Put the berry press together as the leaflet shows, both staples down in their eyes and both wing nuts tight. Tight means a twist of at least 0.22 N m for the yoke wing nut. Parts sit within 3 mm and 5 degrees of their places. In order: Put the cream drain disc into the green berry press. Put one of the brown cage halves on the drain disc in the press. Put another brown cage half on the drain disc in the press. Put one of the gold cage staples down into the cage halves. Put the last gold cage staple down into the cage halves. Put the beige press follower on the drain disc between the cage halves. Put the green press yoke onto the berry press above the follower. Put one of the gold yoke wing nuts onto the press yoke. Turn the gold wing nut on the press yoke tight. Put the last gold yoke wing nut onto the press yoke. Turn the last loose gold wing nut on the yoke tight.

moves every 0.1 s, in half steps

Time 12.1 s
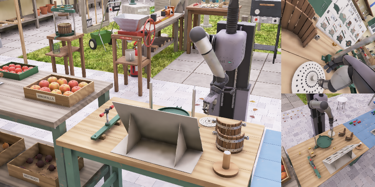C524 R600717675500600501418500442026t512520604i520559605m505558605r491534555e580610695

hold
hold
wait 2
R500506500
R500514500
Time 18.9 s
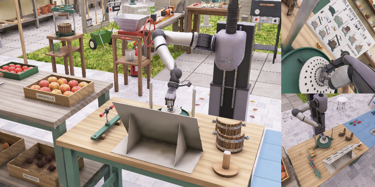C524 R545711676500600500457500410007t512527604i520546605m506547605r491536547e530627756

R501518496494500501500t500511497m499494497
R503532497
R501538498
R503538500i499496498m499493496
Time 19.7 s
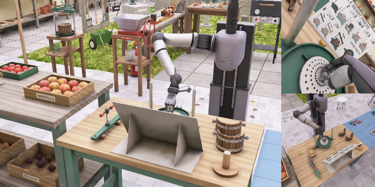C524 R545720675500600498457498410006t513528604i520546605m505547605r491536547e530631752

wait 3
Rt500506499i499498500m500497499
R500498500t500500501i500500501m500500501
Rt500499500i500501500m500501500
R500498500t500497499i500503499m500503499
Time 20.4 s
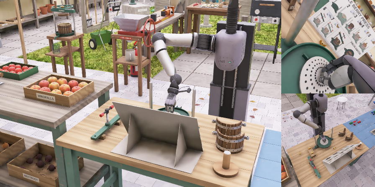C524 R545720675500600497457498410009t513526605i520547606m505548606r491536547e530631752

R500496500t500496499i500504499m500504499
R503492500t500492500i501511500m500510500r500499502
R503476500t500495500i500509500r500498505
R506456499t500498500r500498505e501488521
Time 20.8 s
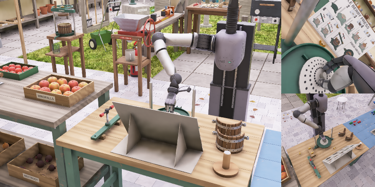C524 R545719675500600497457498410025t513520604i520557605m505557605r491534550e530630752

R512424495r500499505e501474530
R523396488500498500500r500500504e504464529
R536366478500496500500m501501500e509446520
R545346470500494500500e514436511
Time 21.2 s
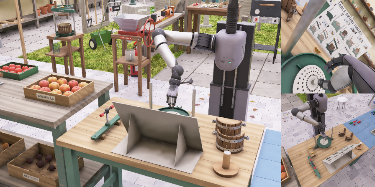C524 R548703673500600497458497409026t513520604i520558605m505559605r491534555e530626756

R555332465502494501500e517426501
R559328463502492501500
R562326463
R563326461503492500500
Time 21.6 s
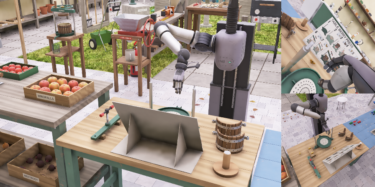C524 R556678667499600497461497408026t513520604i520558605m506559605r491534555e533614756

R571332455
R583342446503492500500
R603366435501492498500
R622394421501492498500
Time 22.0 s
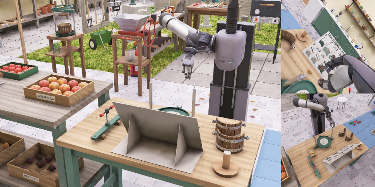C524 R568655659500600498465498407026t513520604i520558605m506559605r491534555e540600750

R639440410501492498500
R647486403500492500500
R643538405500492500500
R632580412500492500500
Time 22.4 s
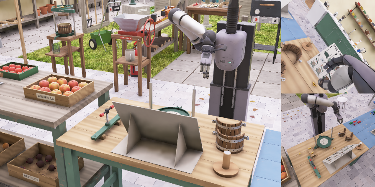C524 R589652645499600499468499405026t513520604i520558605m506559605r491534555e553591732

R615616423e573530371
R599640436498494499500
R584658445498494499500
R576664451498492499500
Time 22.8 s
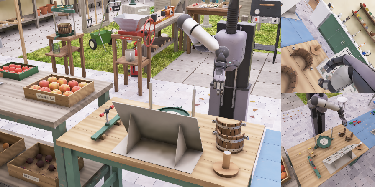C524 R604672635500600500471500404026t513520604i520558605m506559605r491534555e564596713

R568666455500492500500
R564658460
R552632468500494500500
R540598476
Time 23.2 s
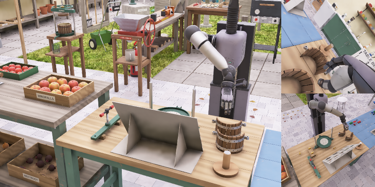C524 R613695629500600500474500403026t513520604i520558605m506559605r491534555e574609699

R524560486
hold
hold
hold
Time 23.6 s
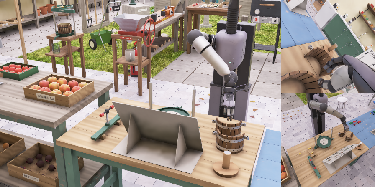C524 R615700627500600500475500403026t513520604i520558605m506559605r491534555e577614695

hold
hold
R500506500
R500518503
R500538503
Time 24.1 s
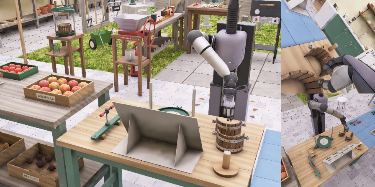C524 R615702628500600500475500403026t513520604i520558605m506559605r491534555e577615695

R502554501
R502564501
R502564501
R502554501
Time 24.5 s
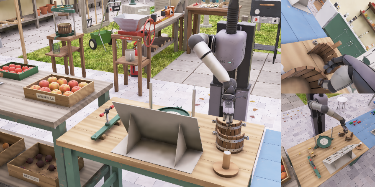C524 R615711627500600500475500403026t513520604i520558605m506559605r491534555e578620693

R502540501
hold
R502512501
hold
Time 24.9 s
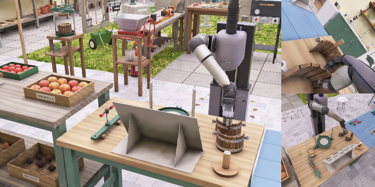C524 R615715628500600500475500403026t513520604i520558605m506559605r491534555e579623692

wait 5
R502496501
hold
hold
R502498501
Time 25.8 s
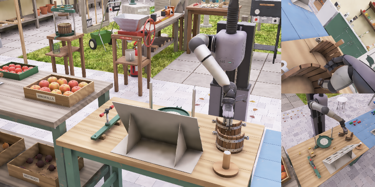C524 R615715628500600500475500403026t513520604i520558605m506559605r491534555e579624692

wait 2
Rt500503500i500496500m500496500
hold
Rt500503500i500496500m500496500
Rt500503500i500496500m500495500
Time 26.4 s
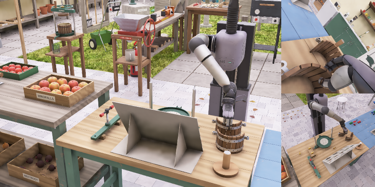C524 R615715628500600500475500403018t513523604i520554605m506555605r491534555e579624692

Ri500496500
Rt500503500i500496500m500495500
Ri500496500m500495500
Rt500503500i500496500m500495500
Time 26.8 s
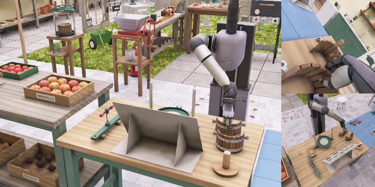C524 R615715628500600500475500403011t513526604i520550605m506549605r491534555e579624692

Rt500503501i500496500m500495500
Ri500495500m500501500
Rt500504500i500495500
Rt501512496i498494498m499493497r500500499
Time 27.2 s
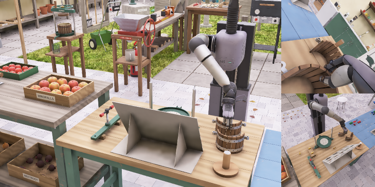C524 R615715628500600500475500403007t513528605i521546606m506548605r491534555e579623692

Rt503525488i496488494m498485493r500500497
Rt505534480i495482490m498482490
Rt505533481r500500498
Rt505533481i496482490m499483490r500500498
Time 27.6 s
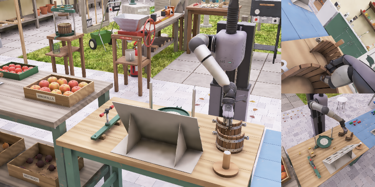C524 R615715628500600500475500403002t513530604i520545605m506545605r491534552e579624692

R502488501r500500498
R502472501i495482491r500500498e489486507
R499442504500506500500
R492412509500518500500i495483491r500501498
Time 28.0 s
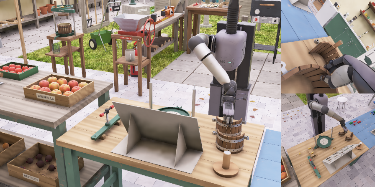C524 R615711628500600500474500403002t513530604i521545605m505545605r491534550e578622692

R483384517501538498500
R477360525501558498500
R471348533501574498500r500501498
R467340537501582498500
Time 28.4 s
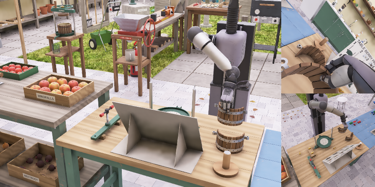C524 R612691631501600500448500415002t513530604i519545605m505544605r491536548e577610697

R464338540503588500500
R464338540503590500500
R464338540503590500500
R464338540501590498500
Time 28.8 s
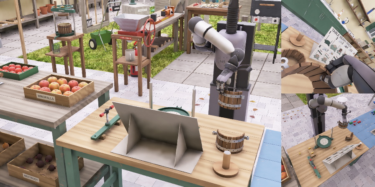C524 R606667636501600500415501447002t514530604i519545605m505544605r491536547e579598703

R462342544501590498500
R458350548501590498500
R448364553503590500500t503534481m499485491
R439382561503590500500e517454540
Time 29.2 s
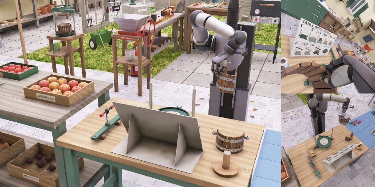C524 R599646643502600500400502490002t513530604i519545605m505544605r491536547e581591708

R426408571501590498500e516450550
R410436584500590500500e497452557
R398466595498590499500e472464560
R389496603500592500500e447476558
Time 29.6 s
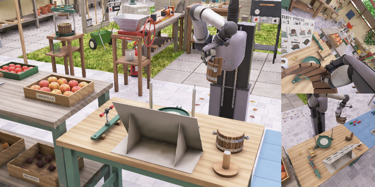C524 R586636655502600499407502535002t513530604i519545605m505544605r491536547e581584716

R387524606501592498500e433488556
R391546607501592498500
R398562605500590500500
R406574604500588500500
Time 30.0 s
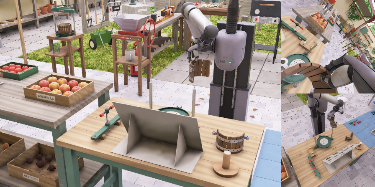C524 R571641669502600498429503570002t513530604i519545605m505544605r491536547e571582724

R419572592500578500500
R440560573500562500500
R462540549500542500500
R481522526
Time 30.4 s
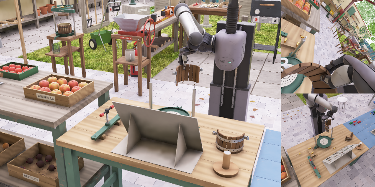C524 R560652681501600497459503591002t513530604i519545605m505544605r491536547e562584731

R493508512t502533481
hold
hold
hold
hold
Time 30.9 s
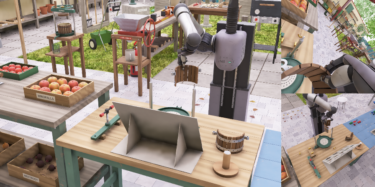C524 R559653682501600497462503592002t512530604i519545605m505545605r491536547e561585731

B500504500
B501516500
B501530500
B502538500
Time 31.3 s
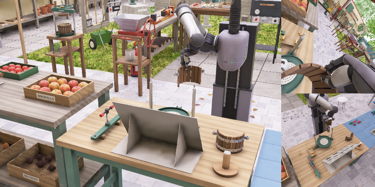C524 R565653679501600497462503592002t512530604i519545605m505545605r491536547e566585728

B502534500
B501520500
hold
hold
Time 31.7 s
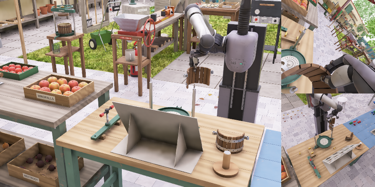C524 R573653675501600497462503592002t512530604i519545605m505545605r491536547e574585724

hold
hold
R511496496
hold
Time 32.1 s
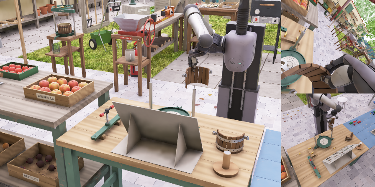C524 R572653675501600497462503592002t512530604i519545605m505545605r491536547e574585724

hold
hold
hold
hold
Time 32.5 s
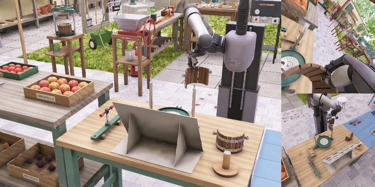C524 R572653675501600497462503592002t512530604i519545605m505545605r491536547e574585724

R491498514500506500500
R475500531500514500500
R446508559500528500500
R421522583498544499500
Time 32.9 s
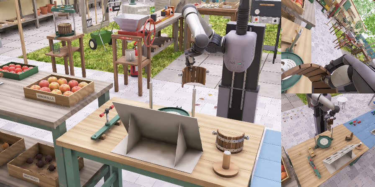C524 R567653680500600497469503595002t512530604i519545605m505545605r491536547e572585727

R414558592498558499500
R418594588498568499500
R441632565500570500500
R464656540500568500500
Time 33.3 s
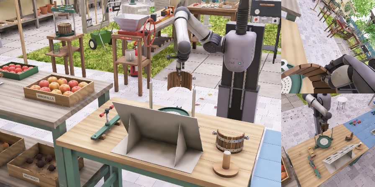C524 R555668692500600496503504600002t512530604i519545605m505545605r491536547e563590736

R485666521502562501500
R495664509499556502500
R501636506499546502500
R503600503499534502500
